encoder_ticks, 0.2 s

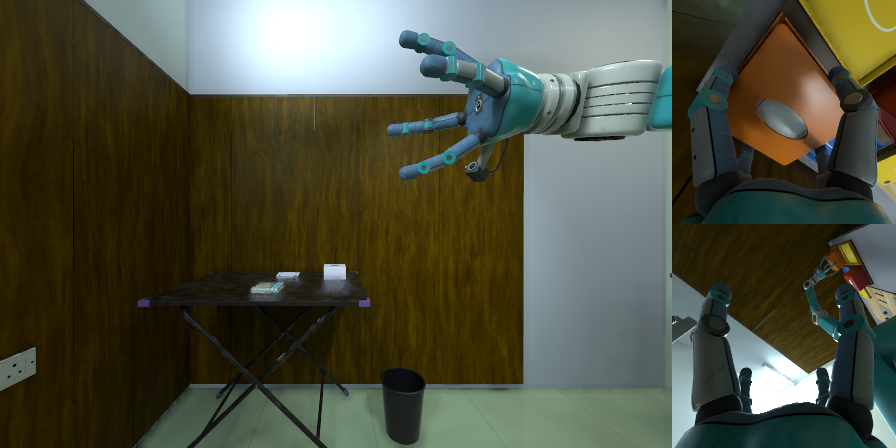R joints 75 69 -56 107 -6 36 14, 451 -81 370, 1 100 0, -100 1 0, 126, tips 0 -73 123, 73 0 124, 0 72 124, -72 0 123. L joints 47 106 -83 53 -51 70 -137, 255 804 79, 2 0 -100, 1 -100 0, 117, tips 0 65 124, 67 0 124, 0 -64 124, -66 0 124. Torso joints 378. Base. Head 0 0. Camera 168 0 242, 100 0 0, 0 -100 0
2901,2833,1410,3268,1976,2454,2208,126,0,-73,123,73,0,124,0,72,124,-72,0,123,2583,3252,1101,2656,1470,2849,492,117,0,65,124,67,0,124,0,-64,124,-66,0,124,378,0,0,2048,2049,2049

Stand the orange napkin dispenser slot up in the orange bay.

2901,2834,1410,3268,1976,2454,2208,126,0,-73,123,73,0,124,0,73,123,-73,0,124,2585,3256,1102,2660,1468,2851,493,126,0,73,123,71,0,124,0,-71,124,-72,0,124,378,0,0,2048,2049,2049
